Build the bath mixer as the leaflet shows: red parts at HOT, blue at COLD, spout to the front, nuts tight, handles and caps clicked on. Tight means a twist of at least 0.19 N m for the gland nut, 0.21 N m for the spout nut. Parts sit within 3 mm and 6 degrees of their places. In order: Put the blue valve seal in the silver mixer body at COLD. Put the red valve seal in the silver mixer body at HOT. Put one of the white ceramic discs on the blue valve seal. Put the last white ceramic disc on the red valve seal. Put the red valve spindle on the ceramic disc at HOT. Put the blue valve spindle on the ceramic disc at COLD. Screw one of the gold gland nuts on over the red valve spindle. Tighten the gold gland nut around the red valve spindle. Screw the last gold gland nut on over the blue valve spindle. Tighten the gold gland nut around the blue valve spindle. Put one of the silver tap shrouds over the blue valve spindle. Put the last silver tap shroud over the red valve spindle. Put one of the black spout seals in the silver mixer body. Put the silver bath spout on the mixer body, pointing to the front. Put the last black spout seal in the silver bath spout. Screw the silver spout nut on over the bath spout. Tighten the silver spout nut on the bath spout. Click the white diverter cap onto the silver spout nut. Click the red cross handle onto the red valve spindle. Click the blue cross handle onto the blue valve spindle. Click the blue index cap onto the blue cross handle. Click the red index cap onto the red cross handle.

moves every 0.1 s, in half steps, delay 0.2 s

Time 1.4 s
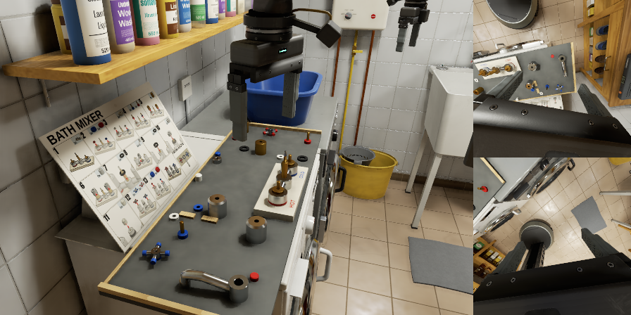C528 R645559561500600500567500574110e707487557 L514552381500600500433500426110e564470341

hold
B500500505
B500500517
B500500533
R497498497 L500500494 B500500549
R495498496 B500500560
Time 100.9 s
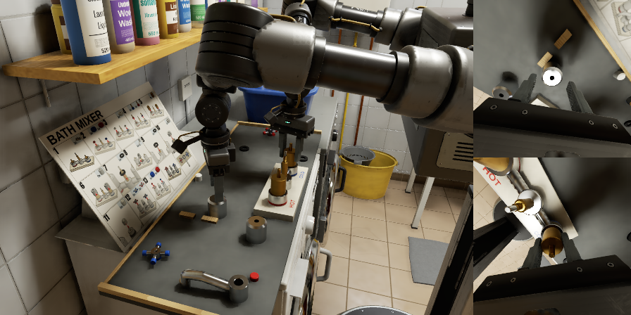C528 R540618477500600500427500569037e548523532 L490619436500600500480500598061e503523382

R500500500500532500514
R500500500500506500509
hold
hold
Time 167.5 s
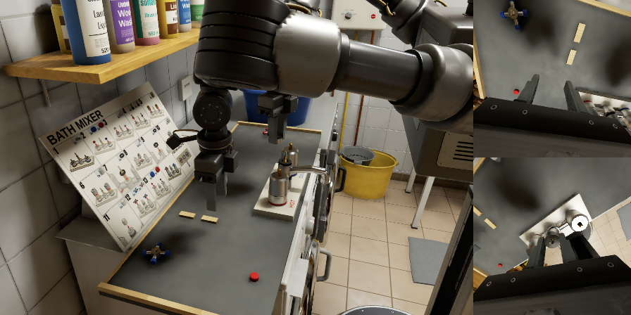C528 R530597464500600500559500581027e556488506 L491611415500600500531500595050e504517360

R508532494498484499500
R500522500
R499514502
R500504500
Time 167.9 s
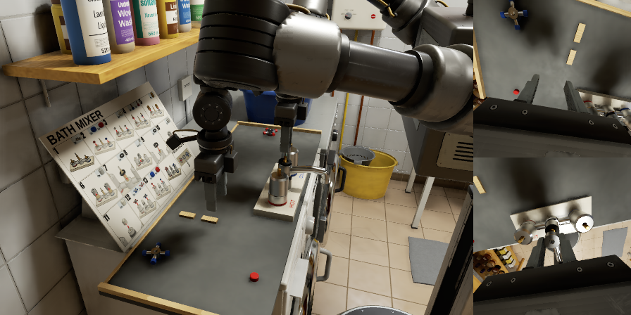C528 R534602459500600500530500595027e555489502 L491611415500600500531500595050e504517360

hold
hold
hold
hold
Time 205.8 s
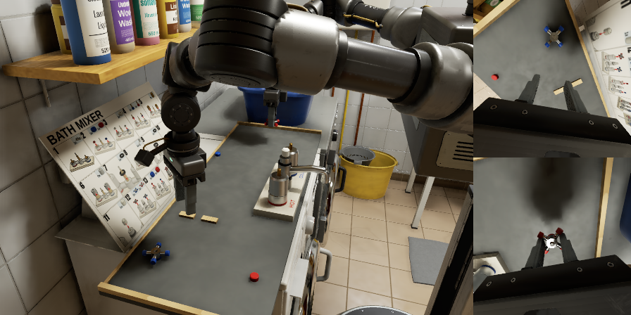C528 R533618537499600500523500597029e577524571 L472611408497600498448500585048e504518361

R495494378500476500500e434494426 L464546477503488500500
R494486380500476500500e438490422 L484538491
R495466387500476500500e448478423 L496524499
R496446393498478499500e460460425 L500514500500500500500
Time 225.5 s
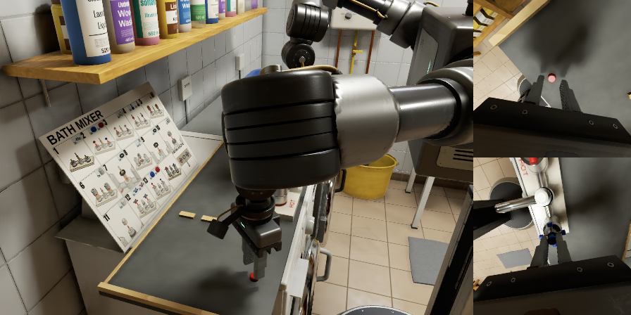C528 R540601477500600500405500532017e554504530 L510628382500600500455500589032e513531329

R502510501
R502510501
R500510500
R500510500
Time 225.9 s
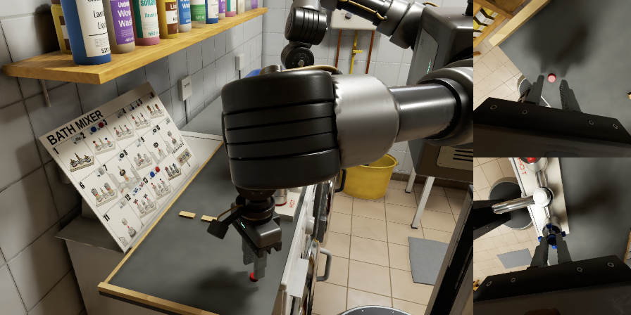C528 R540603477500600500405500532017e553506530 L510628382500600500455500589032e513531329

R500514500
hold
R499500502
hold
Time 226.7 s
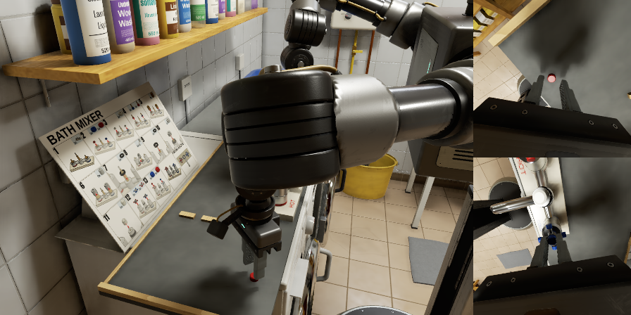C528 R540604477500600500405500532017e553506530 L510628382500600500455500589032e513531329

R503500500500500500515 L502510501
R503500500500500500512 L503522500
L503530500
R500500500 L501526498
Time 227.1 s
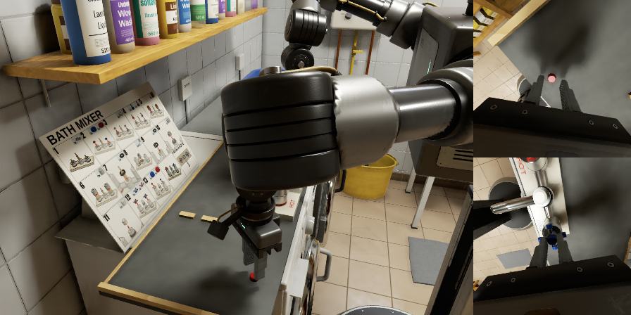C528 R540604477500600500405500532027e553506531 L511630382500600500455500589032e513531329

L500518500
R500498500 L500506500500500500476
R500488500
R500476503500500500521
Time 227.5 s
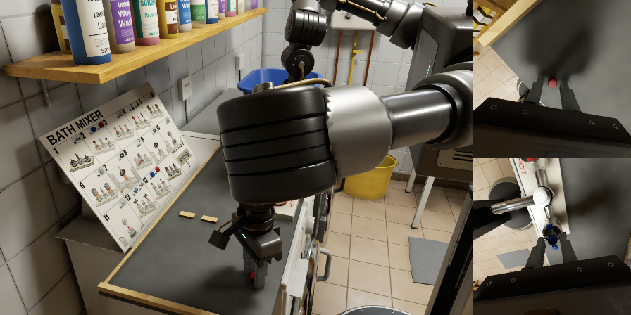C528 R540604477500600500405500532029e553506531 L511634382500600500455500589032e512535329

R501466514
R501462530
R502476552
R507500570
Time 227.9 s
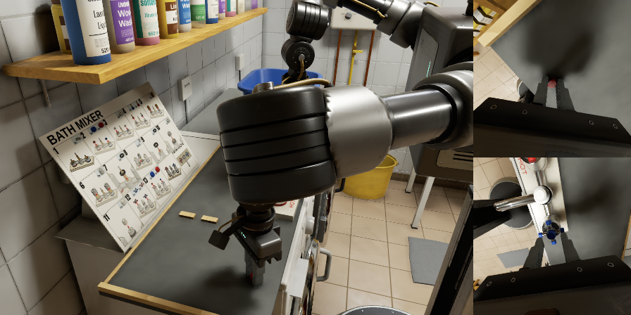C528 R540599479500600500405500532041e554503532 L511634382500600500455500589017e512535329

R518528580 L500490506
R526546579e526530568 L501480511
R529552568e522534557 L498464530
R525550554e517534547 L498452551
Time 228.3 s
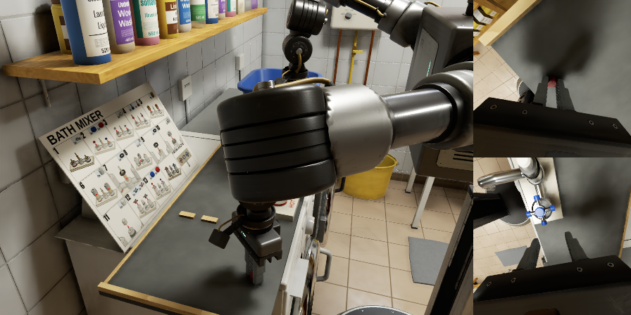C528 R542600493500600500405500532050e560503543 L511633382500600500455500589017e512535329

R515540532 L501452575
R505530515 L503458590
R500520503 L508472603e469474606
R500510500 L511478606e473476609
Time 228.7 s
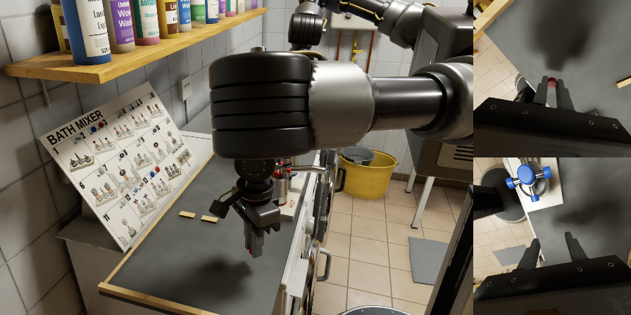C528 R546609502500600500405500532050e564510553 L511624394500600500455500589017e509529337

L519470599
L526452595
L531436583
R500500500 L533426574
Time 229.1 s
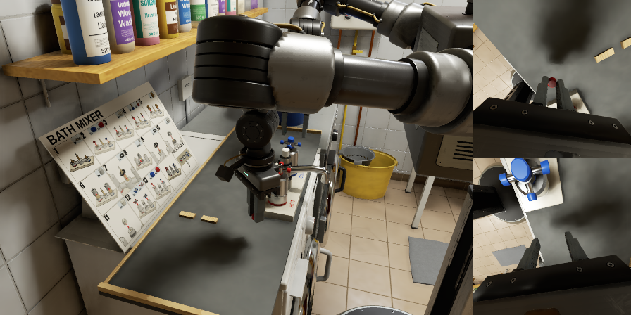C528 R546611502500600500405500532050e563512553 L513618414500600499455500589017e503524359

L537426573
L540434572e517444571
L544454571e518458574
L544474565e515476571
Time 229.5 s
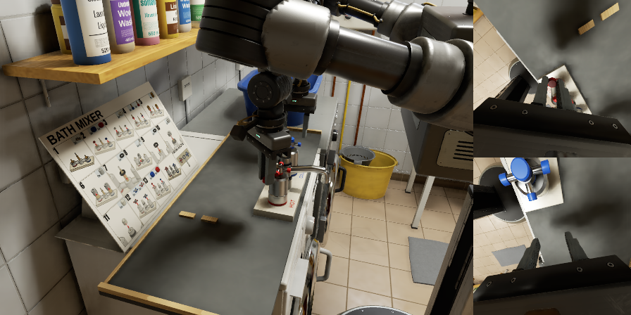C528 R546611502500600500405500532050e563512553 L520604429500600500455500589017e504514374

L534492546e509492553
L519502527
L508506509
L503506503
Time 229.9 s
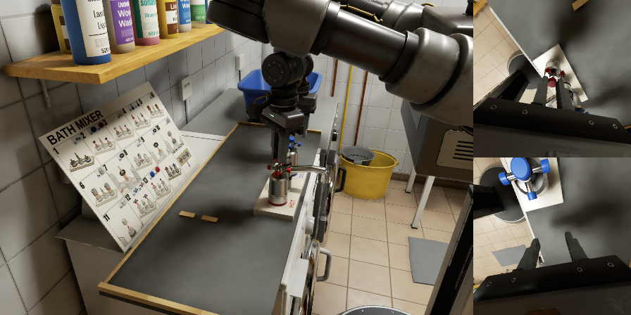C528 R546611502500600500405500532050e563512553 L528599441500600499455501589017e507508388

L500504500
hold
hold
hold
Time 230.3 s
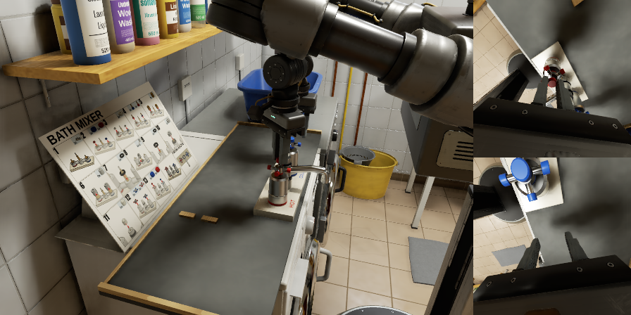C528 R546611502500600500405500532050e563512553 L528600442500600500455500589017e507508389

hold
hold
L500504500
L500508500
L500512500
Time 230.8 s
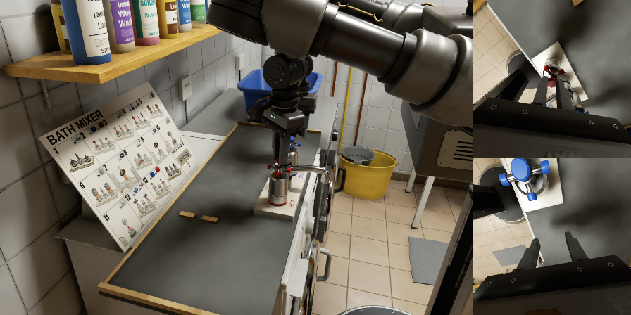C528 R546611502500600500405500532050e563512553 L528601442500600500455500589017e507508389

L500512500
L501512498
L501512498
L500512500
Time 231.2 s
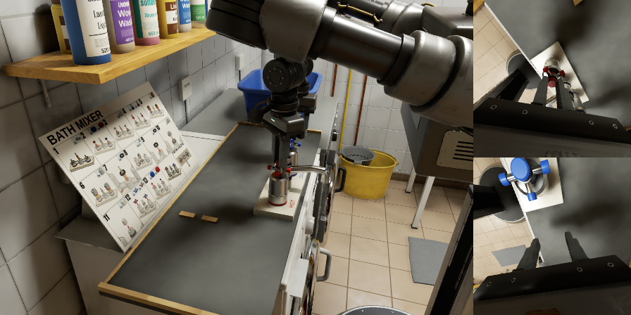C528 R546611502500600500405500532050e563512553 L528603442500600500455500589017e507510390

L500512500
L500512500
hold
L500500500
hold
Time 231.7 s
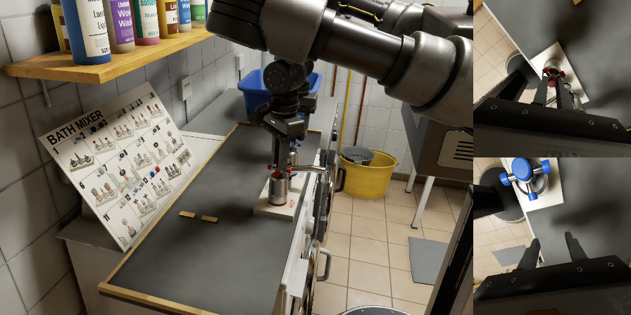C528 R546611502500600500405500532050e563512553 L528604442499600500455500589017e506511390

hold
hold
hold
hold
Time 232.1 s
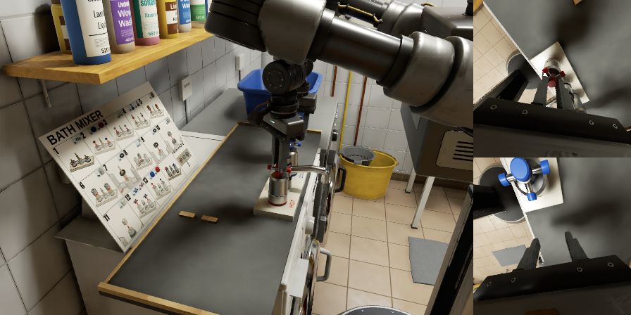C528 R546611502500600500405500532050e563512553 L528604442500600500455500589017e506511390

L501500498500500500514
L501500498500500500512
hold
hold
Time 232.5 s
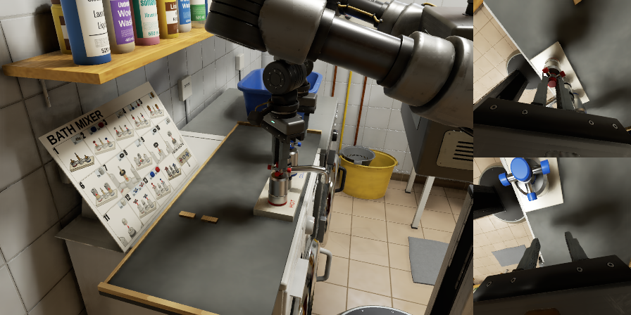C528 R546611502500600500405500532050e563512553 L528604442500600500455500589024e506511390

L500496500
L498484499
L499468492500500500521
L500450473
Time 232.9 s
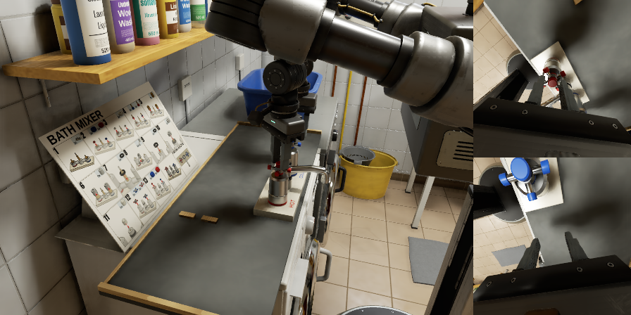C528 R546611502500600500405500532050e563512553 L528603442500600500455500589029e506511390

L498436453e519432442
L496430435e528422423
L501436429e526434416
L511452435
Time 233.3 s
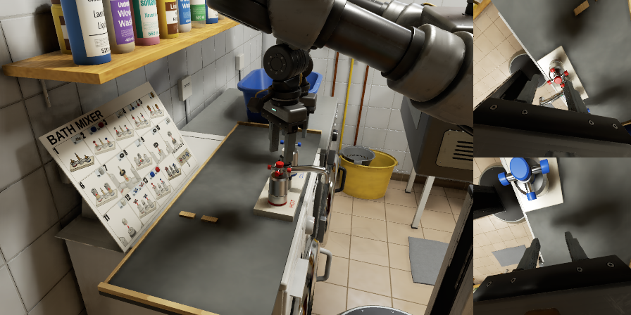C528 R546611502500600500405500532050e563512553 L528593435500600500455500589050e508503383

L514472451
L511496472
L506508487
L503512497
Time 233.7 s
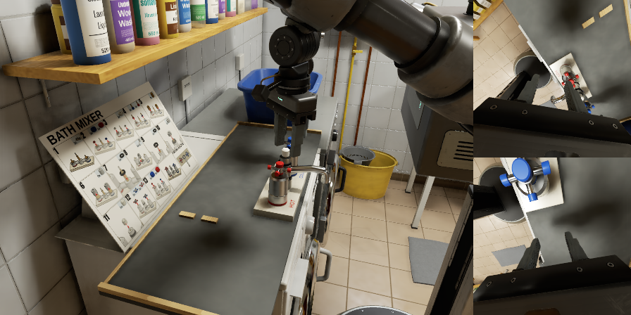C528 R546611502500600500405500532050e563512553 L530584423500600500455500589050e513493369

L501508498
hold
hold
hold
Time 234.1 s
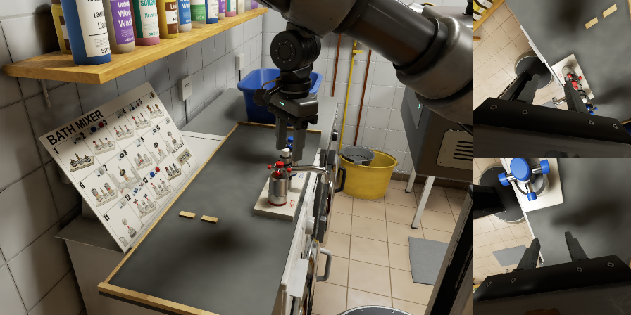C528 R546611502500600500405500532050e563512553 L530586423500600500455500589050e512495368

hold
hold
hold
L500500500
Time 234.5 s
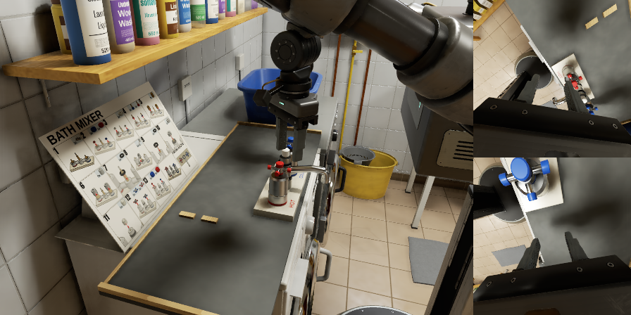C528 R546611502500600500405500532050e563512553 L530586423500600500455500589050e512495368

hold
hold
hold
hold
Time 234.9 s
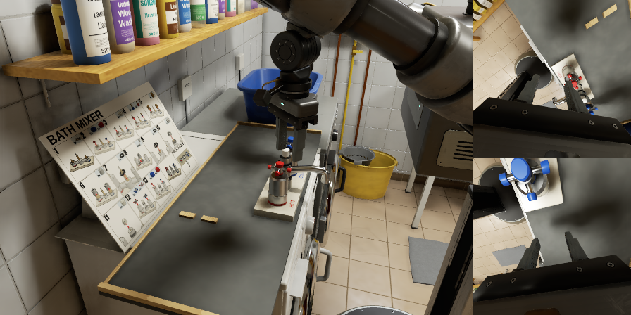C528 R546611502500600500405500532050e563512553 L530586423500600500455500589050e512495368

done
